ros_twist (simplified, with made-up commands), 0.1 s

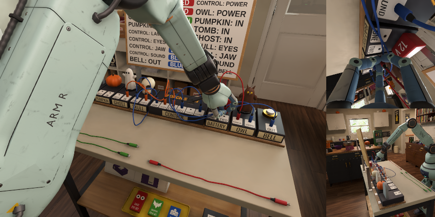R 580 -233 91, 49 -37 -79, 80 -17 57, 4, tips 0 -8 143, 10 4 144, -12 3 144. Base. Camera -41 -224 491, 77 30 -56, 36 -93 0

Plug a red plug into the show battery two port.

twist: {linear: {x: 0.006, y: -0.001, z: -0.012}, angular: {x: 0.40, y: 0.28, z: -0.09}}
gripper: {position: 0.000}
thumb: {thumb_x: 0.000, thumb_y: 0.000, thumb_z: 0.000}
index: {index_x: 0.000, index_y: 0.000, index_z: 0.000}
middle: {middle_x: 0.000, middle_y: 0.000, middle_z: 0.000}
cmd_vel: {linear: {x: 0.000, y: 0.000}, angular: {z: 0.00}}
